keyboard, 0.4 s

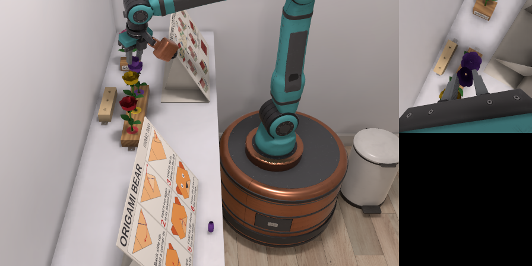R -232 838 1314, -17 97 19, 75 0 67, 31. Base. Camera 1048, 0 67 74, 100 0 0

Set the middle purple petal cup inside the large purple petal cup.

> a1 f2 w21 x1
